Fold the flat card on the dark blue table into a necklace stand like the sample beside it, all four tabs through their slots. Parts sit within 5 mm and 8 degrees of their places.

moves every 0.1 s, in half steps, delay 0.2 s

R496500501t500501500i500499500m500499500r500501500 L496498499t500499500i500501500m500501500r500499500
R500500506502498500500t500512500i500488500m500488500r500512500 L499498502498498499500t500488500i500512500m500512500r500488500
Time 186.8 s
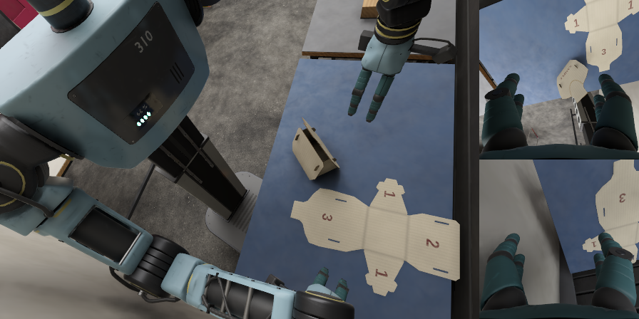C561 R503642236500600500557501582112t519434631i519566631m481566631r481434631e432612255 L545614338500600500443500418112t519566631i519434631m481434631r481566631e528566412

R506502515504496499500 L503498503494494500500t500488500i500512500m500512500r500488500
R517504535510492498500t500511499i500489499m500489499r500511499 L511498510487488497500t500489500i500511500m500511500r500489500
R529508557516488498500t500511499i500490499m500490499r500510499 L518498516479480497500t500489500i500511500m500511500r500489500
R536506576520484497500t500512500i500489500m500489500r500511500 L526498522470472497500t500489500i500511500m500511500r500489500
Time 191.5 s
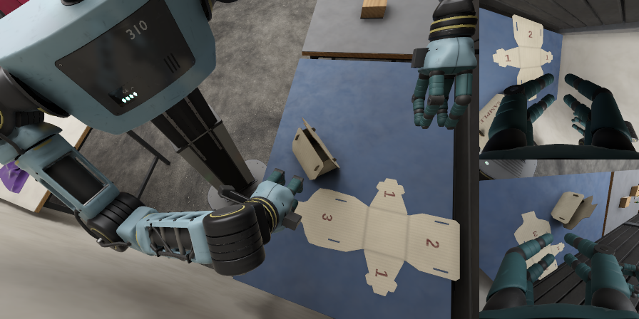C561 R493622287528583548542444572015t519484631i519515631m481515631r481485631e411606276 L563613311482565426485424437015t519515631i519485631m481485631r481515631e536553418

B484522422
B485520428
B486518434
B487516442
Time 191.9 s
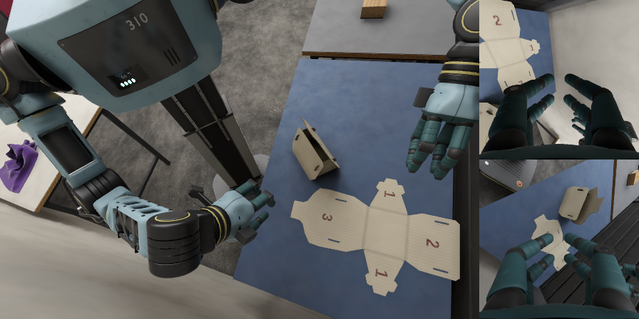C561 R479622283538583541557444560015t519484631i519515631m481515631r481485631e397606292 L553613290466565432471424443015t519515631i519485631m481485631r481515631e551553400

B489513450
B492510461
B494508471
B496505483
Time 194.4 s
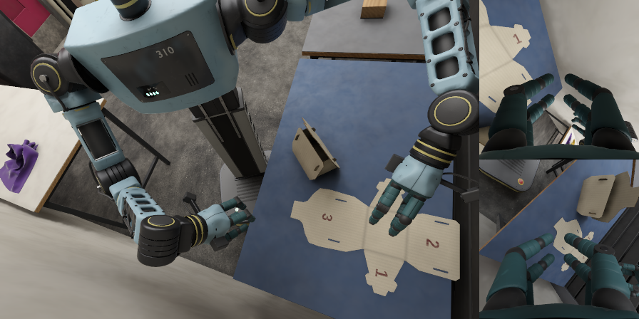C561 R466644283546583532568444547015t519484631i519515631m481515631r481485631e386628310 L540635275453564440460424450015t519515631i519485631m481485631r481515631e561574380

R497550503e501550498 L499548502e500554498
R497550503e501552498 L496550501e501554498
R496554501e501552498 L496552501e501556498
R498552500e504552499 L496550501e501556498
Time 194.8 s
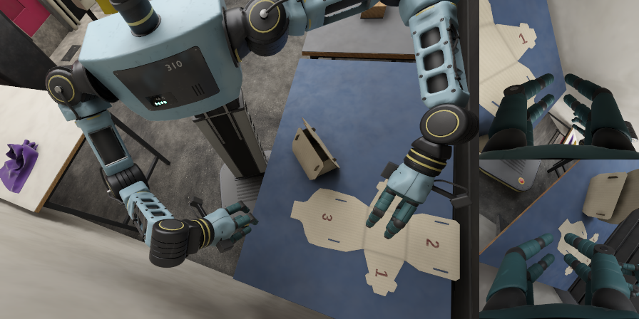C561 R466654283546583532568444547015t519484631i519515631m481515631r481485631e386636310 L540645275453564440460424450015t519515631i519485631m481485631r481515631e561583380

R499546502e503550497 L499546502e500554500
R499536502e505546497 L499536502e500548502
R499522502e503530495 L499522502e500534500
Re503514497
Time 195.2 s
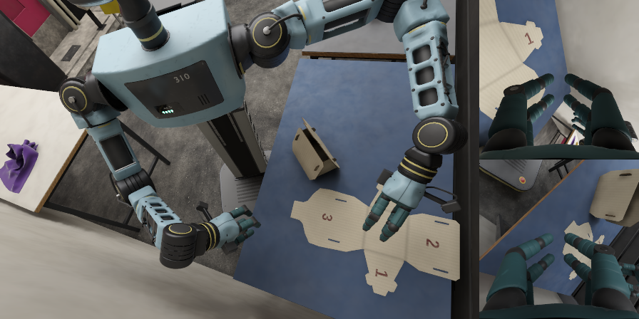C561 R466662283546583532568444547015t519484631i519515631m481515631r481485631e386645310 L540654274453565440460424450015t519515631i519485631m481485631r481515631e561592380

hold
hold
L504508499
L516520496
L532540490
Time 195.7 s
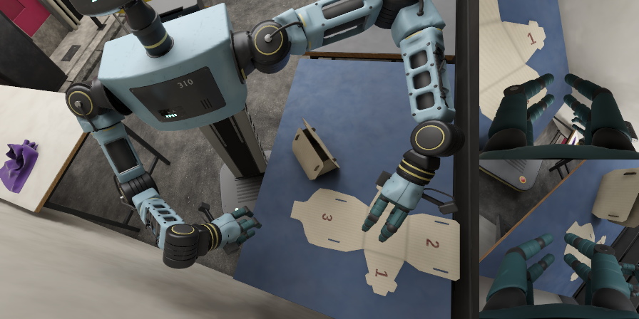C561 R466664283546583532568444547015t519484631i519515631m481515631r481485631e386649310 L540655275453565440460424450015t519515631i519485631m481485631r481515631e561596380

L548558486
L555576482
L553586482500500500500
L546586486
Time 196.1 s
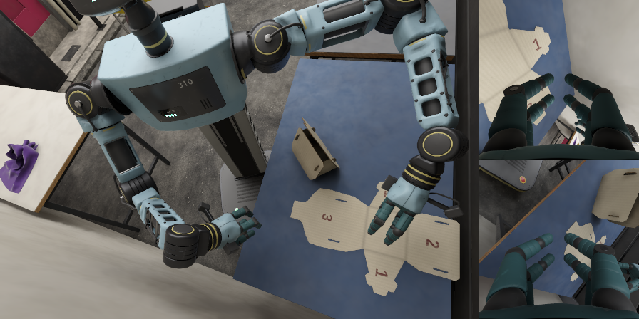C561 R466664283546583532568444547015t519484631i519515631m481515631r481485631e386649310 L545661273452564440460423450015t519515631i519485631m481485631r481515631e562598377

L534578489
L521562495
L510542499
L502522501
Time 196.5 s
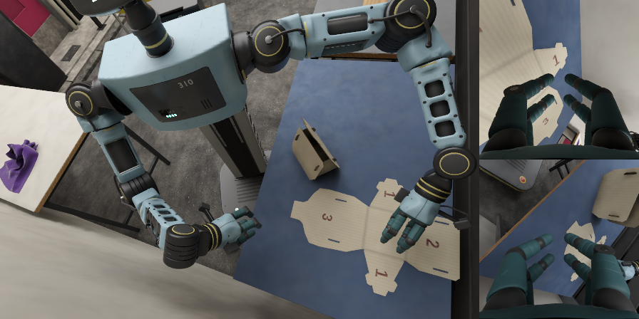C561 R466664283546583532568444547015t519484631i519515631m481515631r481485631e386649310 L553675270451564440460423450015t519515631i519485631m481485631r481515631e562604369

hold
hold
hold
hold
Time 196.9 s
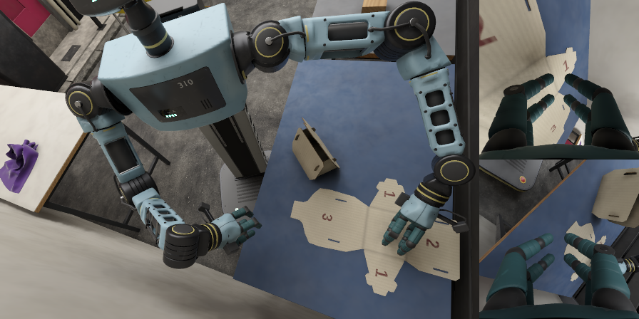C561 R466664283546583532568444547015t519484631i519515631m481515631r481485631e386649310 L555681269452564440460423450015t519515631i519485631m481485631r481515631e562607366

hold
L498498500
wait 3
L499510502
L499520502
L499528502
L499526502
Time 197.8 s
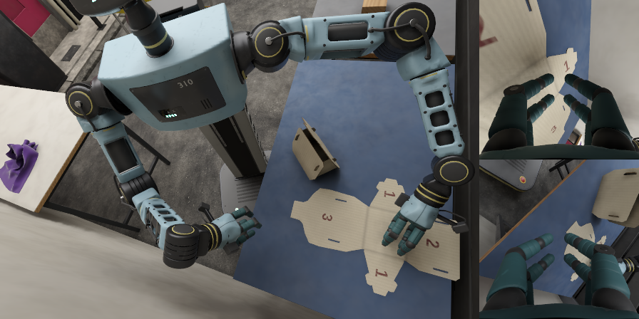C561 R466664283546583532568444547015t519484631i519515631m481515631r481485631e386649310 L555682269452564440460423450015t519515631i519485631m481485631r481515631e562607366

L499522502
L498518500
L493510496500502500500
L483508490500506500500
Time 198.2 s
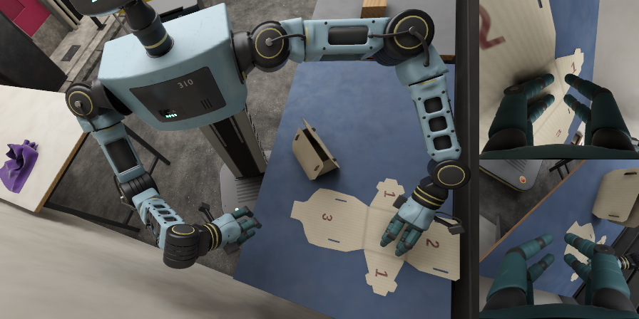C561 R466664283546583532568444547015t519484631i519515631m481515631r481485631e386649310 L555686269452564440460423450013t519515631i519486630m481486630r481515631e561609364

L467506477500510500500i500496502m500496502
L450504467500516500500i500494502m500494502
L434504461500520500500i500493503m500493503
L420504460500524500500i500492503m500492503
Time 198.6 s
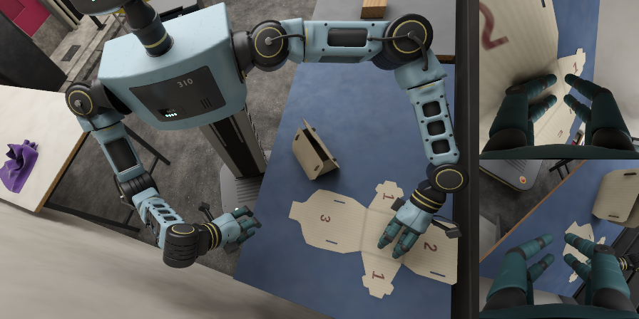C561 R466664283546583532568444547015t519484631i519515631m481515631r481485631e386649310 L552687267450564442458423451010t519515631i519489629m481489629r481515631e561610362

L411504465500524500500i500491503m500491503
L404504471500526500500i500490503m500490503
L402504479500526500500
L400504488500526500500i500489504m500489504e489510466
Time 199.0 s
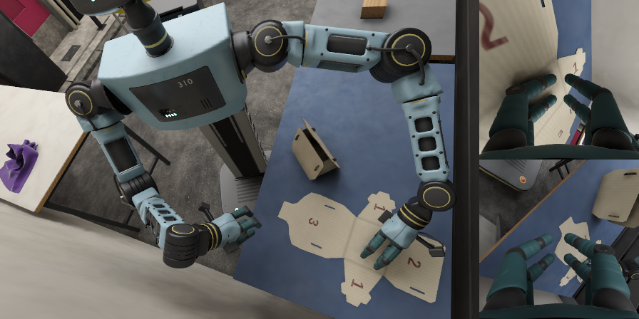C561 R466664283546583532568444547015t519484631i519515631m481515631r481485631e386649310 L540687261443564449452424457011t519515631i519489630m481489630r481515631e560613356

L399504499500526500500i500489504m500488504e491508471
L401506508500526502500i500488504m500488504e492504475
L404506520500526502500m500488503
L410508527500524502500i500488503m500487503
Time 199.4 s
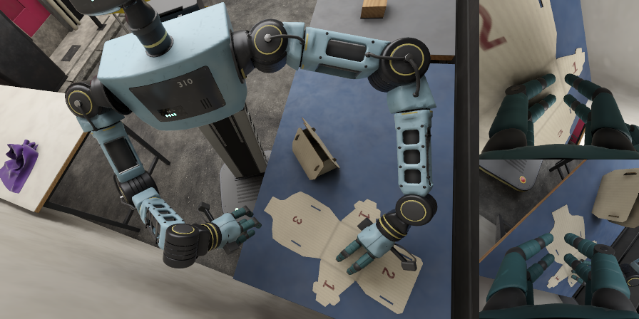C561 R466664283546583532568444547015t519484631i519515631m481515631r481485631e386649310 L524686259437565457446424465012t519515631i519487630m481487630r481515631e558615351

L427508529500520500500i500487503m500487503
L446508524500516500500m500486503
L467508517
L482508511i500486503m500485503
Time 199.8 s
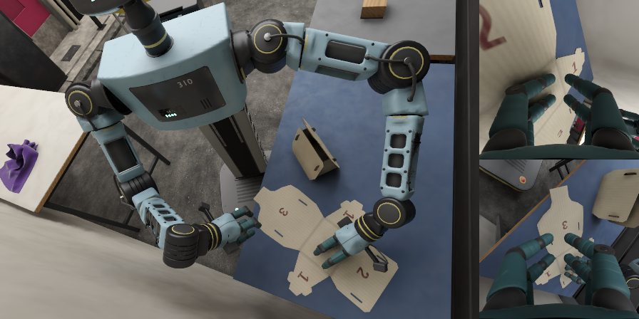C561 R466664283546583532568444547015t519484631i519515631m481515631r481485631e386649310 L511686263432564465442423472013t519515631i519487631m481487630r481515631e558615349

hold
hold
L488510509502502501500m500485503
L482510517502504501500i500486503
L468510529502508501500m500484503
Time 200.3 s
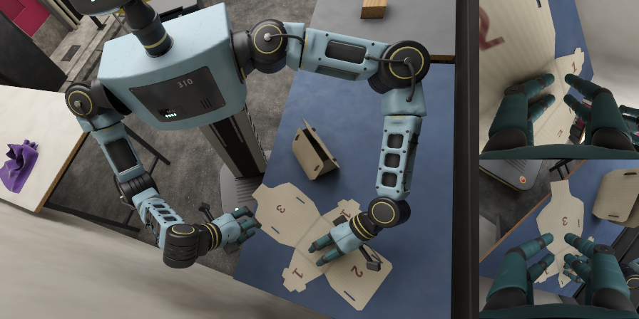C561 R466664283546583532568444547015t519484631i519515631m481515631r481485631e386649310 L509686264431564467441423474014t519515631i519485631m481486630r481515631e558615349

L459510541502512501500m500484504
L450510556502516501500i500486504
L447510567502520500500
L449510575502520500500i500485504m500484504
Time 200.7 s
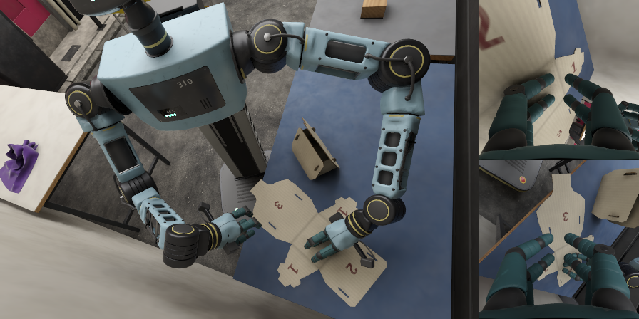C561 R466664283546583532568444547015t519484631i519515631m481515631r481485631e386649310 L506686267430564470441423475014t519515631i519485631m481485630r481515631e558614350

L453510576502520501500
L465510565502516501500
L475508550500512502500i500485503
L484498533m500483503
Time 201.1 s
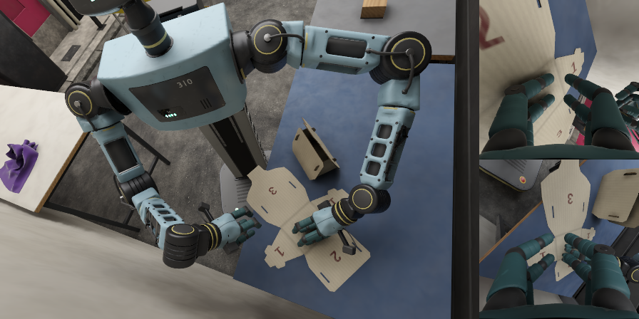C561 R466664283546583532568444547015t519484631i519515631m481515631r481485631e386649310 L498686278427565477438424482014t519515631i519485631m481485631r481515631e559613354

L490488519502504500500
R497502497 L498478509508500492500m500484503
R496506491e491492490 L506474500514496482500i500489502
R493516479e485484481 L521474493521490468500i500494501m500492502
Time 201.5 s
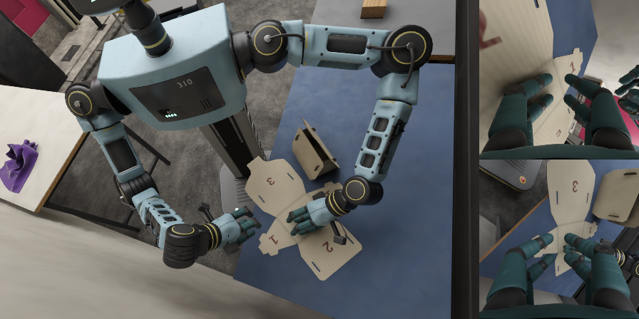C561 R466664283546583532568444547015t519484631i519515631m481515631r481485631e386649310 L495685284426564480437423485018t519515631i519481632m481482632r481515631e560612357

R492524467 L535478485526484454500i500504499m500502500
R490532461 L546484478529480445500i500511498m500511498
R490538461 L552492477529478441500i500511497m500513497
R492544467 L554498476526476440500i500508498e489490449
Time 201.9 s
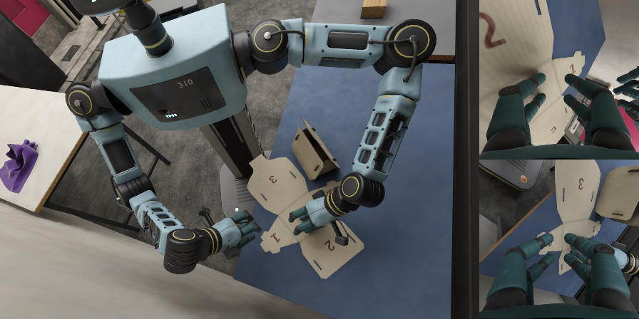C561 R466667280546583532568444547015t519484631i519515631m481515631r481485631e384647308 L499682283437576485428436475026t519515631i519473634m481471634r481515631e560609357

R493548473 L554502476524474440500m500506498e485490442
R493548481 L552504477522474441500
R495544489 L548504480519476444500
R497534495 L539504484515480453500
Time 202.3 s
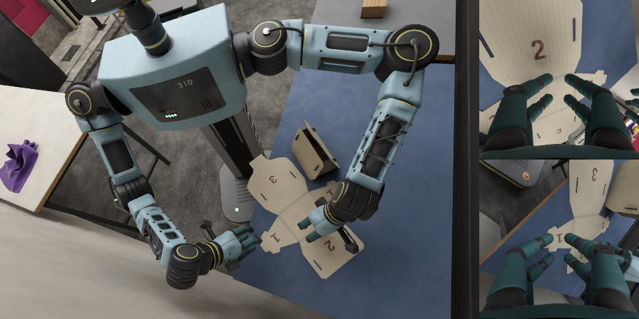C561 R464674273546583533568444547015t519484631i519515631m481515631r481485631e385646307 L508682279468594492416468456016t519515631i519483631m481483631r481515631e559607350

R498524499 L526504489510486465500
hold
L504500499
L500500502501500496500
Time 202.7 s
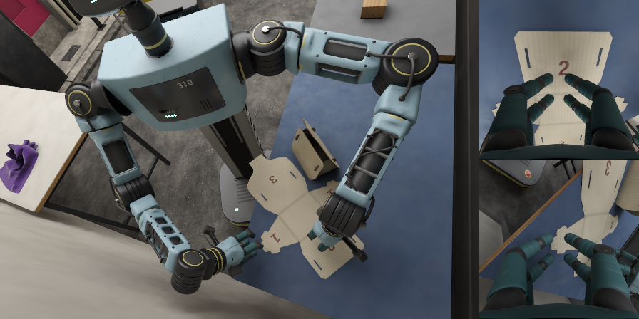C561 R464680271546583532568444547015t519484631i519515631m481515631r481485631e385647307 L516683276495600499417496444015t519515631i519484631m481484631r481515631e556607341

hold
hold
L498498500
Re494492491
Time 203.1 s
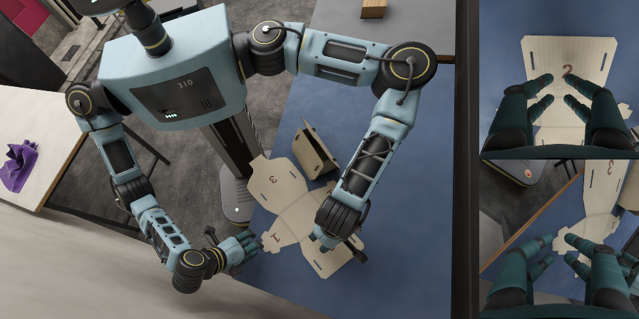C561 R464681272546583532568444547015t519484631i519515631m481515631r481485631e385647307 L517683276500600500418500443015t519515631i519484631m481484631r481515631e555607339

R499498502e480478478
Re469466467
Re463456460
R497500503e467454461 L497500503
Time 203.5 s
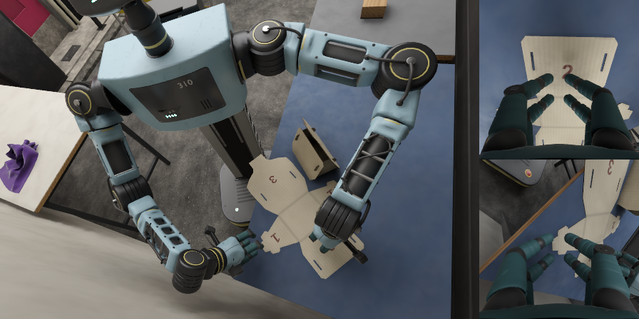C561 R464681272546583532568444548015t519484631i519515631m481515631r481485631e383646306 L517683276500600500418500443015t519515631i519484631m481484631r481515631e555607339

R499506504e479466474 L499508504
R502512508500502500500 L503516505
R507522513 L506524509500502500500
R512528515 L506526509
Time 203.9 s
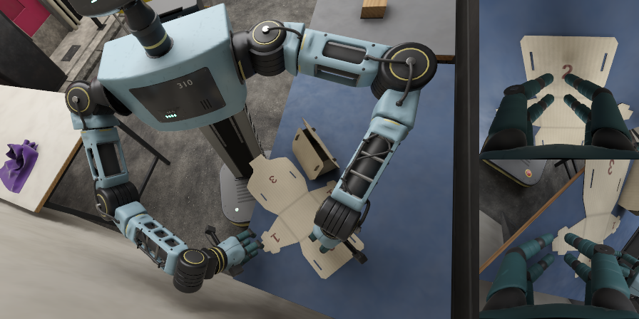C561 R464682272546583532568444547015t519484631i519515631m481515631r481485631e378639300 L517684276500600500418500443015t519515631i519484631m481484631r481515631e555607339

R512528515500502500500 L504528507
R509520512 L501528504
R506512509
R508506506 L499516502
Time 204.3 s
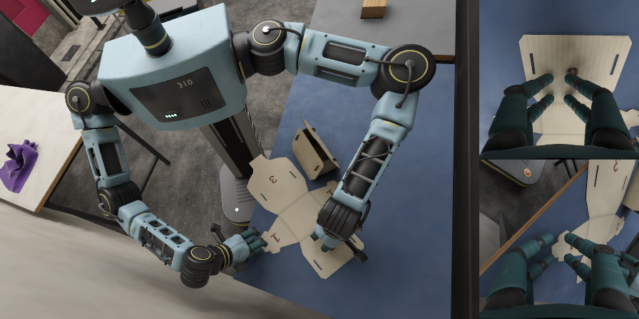C561 R466686274546583531569444547015t519484631i519515631m481515631r481485631e378640301 L518688277500600500417500444015t519515631i519484631m481484631r481515631e555608340

R510504506
R510502506 Lm500500501
R507496504
R505494505 Lr500501501
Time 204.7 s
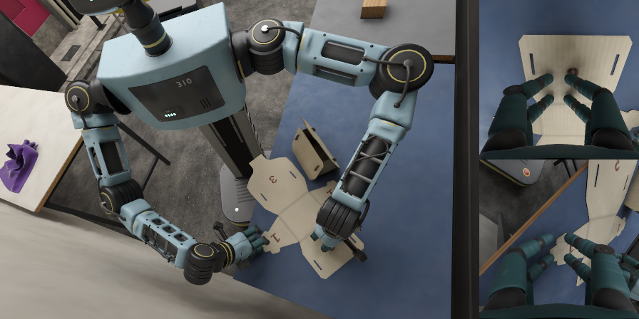C561 R467687275546583531569444546015t519484631i519515631m481515631r481484631e380641302 L518688277500600500417500444015t519515631i519484631m481484631r481515630e555609339

R505488503r500502500
R503484503 Lt500501501
R505476503499500502500r500505499 Li500501501m500501501
R505468505r500506499
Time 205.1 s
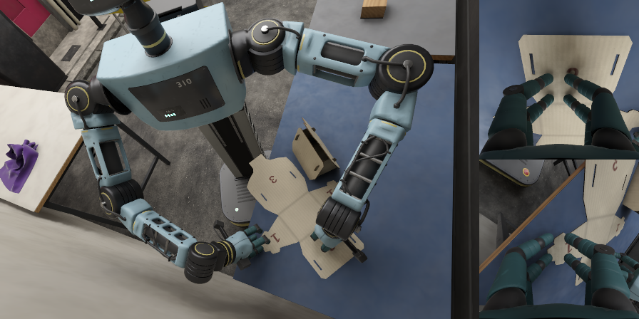C561 R468686275546583531569444546015t519484631i519515631m481515631r481481632e380641302 L518688277500600500417500444015t519515631i519484631m481484631r481515631e555609339

R510460508497498505500r500507499
R513454509497498505500 Li500502500
R520450514r500508498 Lr500501501
R525448518499500502500 Lr500502501
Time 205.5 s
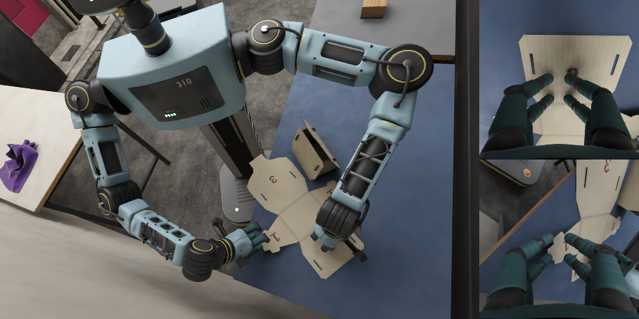C561 R469681276544585530570447547015t519484631i519515631m481515631r481481632e380639300 L518688277501600500417500444015t519515631i519484631m481484631r481515631e555609339

R533448523r500509497 Lt500502500
R538450528r500509497
R545456532505498495500r500509497
R548462533508498490500 Lt500501501
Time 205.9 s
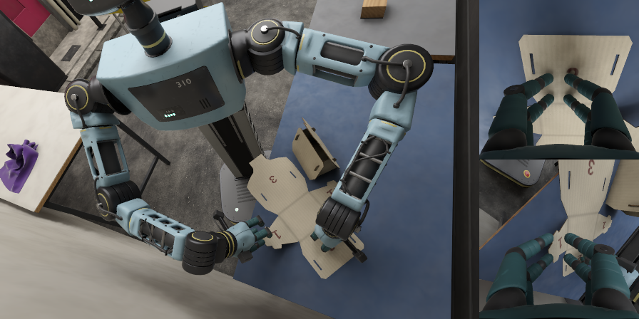C561 R472672278543586528571449548015t519484631i519515631m481515631r481483631e382636299 L518688277501600500417501444015t519515631i519484631m481484631r481515631e555609339

R552468536511498485500r500503500
R552474536512498483500r500499502
R552482536514500480500r500497502 Li500502500
R550492535515500480500r500495502
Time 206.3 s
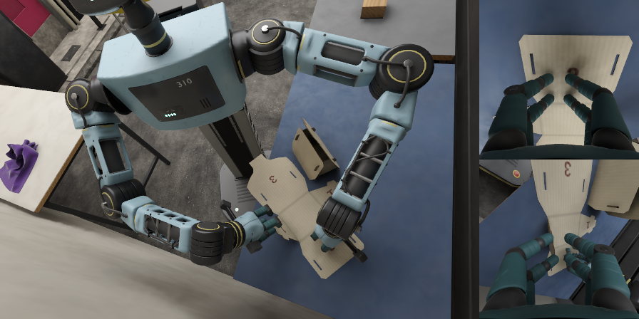C561 R480666284547582532568443546015t519484631i519515631m481515631r481492628e386635299 L518688277500600500417500444016t519516631i519484631m481485631r481515631e555609339

R552502536512500483500r500495501
R555510538r500495501e530508513 Lr500502501
R555522538501500498500e533498508
R550536535497500505500e537492507
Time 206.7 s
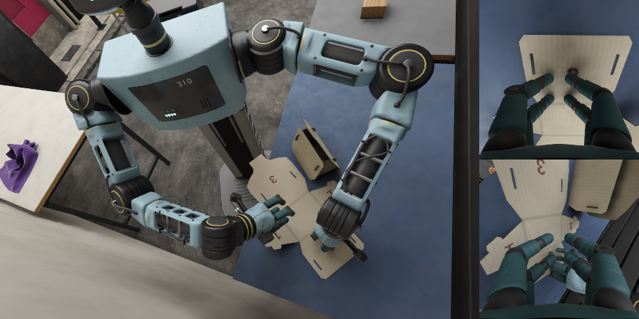C561 R490664290555574538561433542015t519484631i519515631m481515631r481487631e391637301 L518688277500600500417500444016t519516631i519484631m481485631r481515631e555609339

R540552529491500513500 Lt500499500
R530564521485500520500
R520566514482502525500
R512562507480502528500
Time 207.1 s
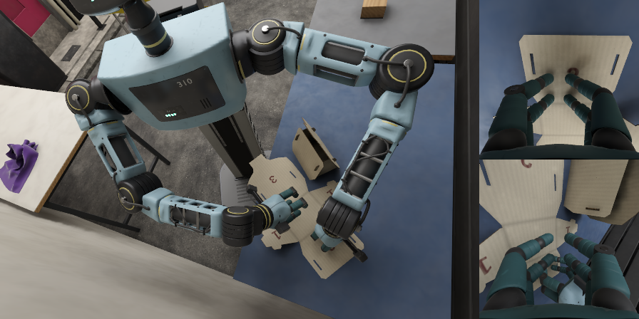C561 R498671296553577536564436543015t519484631i519515631m481515631r481485631e397637303 L518688277500600500417500444016t519516631i519484631m481485631r481515631e555609339

R505552505480500528500
R502542501482500525500
R500530500485500522500
R500520500488500517500 Li500502499
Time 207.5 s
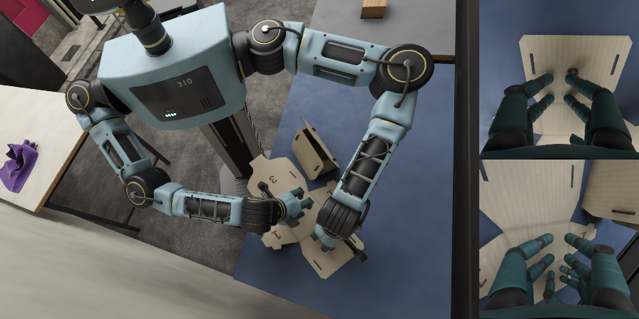C561 R500681297540588527573452549015t519484631i519515631m481515631r481485631e404635305 L518688277500600500417500444016t519516631i519484631m481485631r481515631e555609339

R500512500
R500508500
Li500499500r500503501
hold
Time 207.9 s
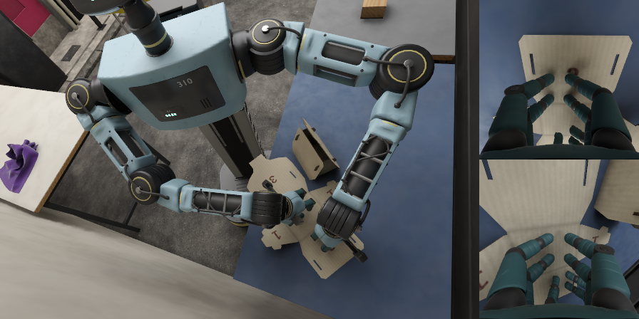C561 R500685297531593521577462552015t519484631i519515631m481515631r481485631e409632306 L518688277500600500417500444014t519516631i519486631m481484631r481515631e555609339

Lt500499500
hold
R498500500
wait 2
R498486500
R495470497501500498500
R483442488503500495500 Lr500504501
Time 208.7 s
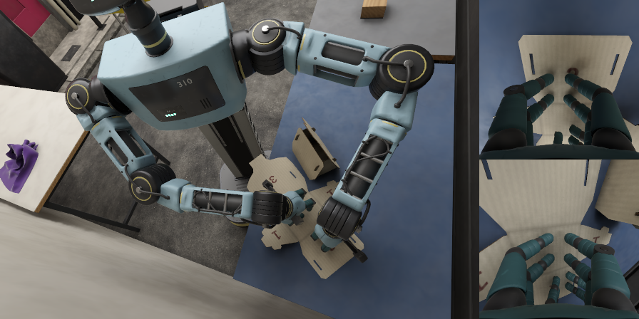C561 R500685297531593521577462552015t519484631i519515631m481515631r481485631e409632306 L518688277500600500417500444015t519516631i519485631m481484631r481515631e555609339

R465424476506500490500
R442420459508500490500
R423430447508500490500
R408448437508500490500
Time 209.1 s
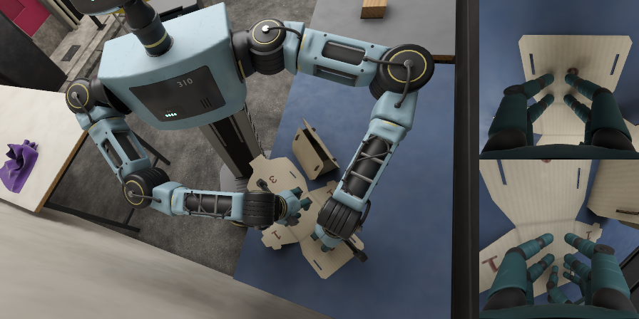C561 R496675295534591523575459551015t519484631i519515631m481515631r481485631e406631303 L518688277500600500417500444015t519516631i519485631m481484631r481515631e555609339

R400468432508500490500e407504474
R398490429510500489500e407508482
R398510431510500489500
R415534441508500490500
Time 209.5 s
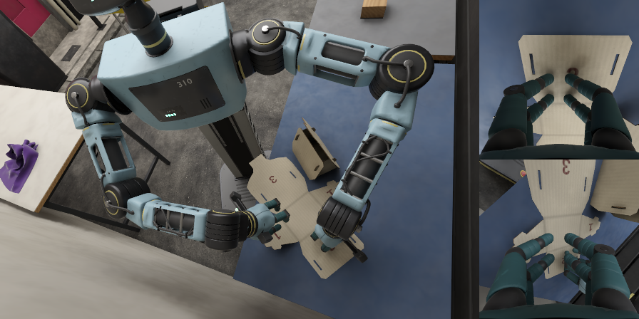C561 R482667285540588526573452549015t519484631i519515631m481515631r481485631e392632298 L518688277500600500417500444015t519516631i519485631m481484631r481515631e555609339

R435552455506500490500
R465554474504500493500
R485546491 Lt500499500
R503532503
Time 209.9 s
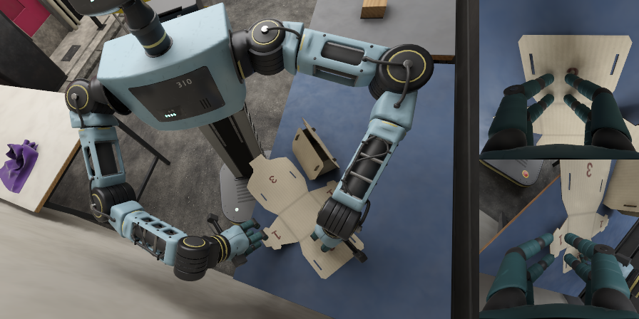C561 R468672275545584530569445547015t519484631i519515631m481515631r481485631e379635298 L518688277500600500417500444015t519516631i519485631m481484631r481515631e555609339

R513524511
R520516514
R525506516 Lr500504502
R532480521500500500500
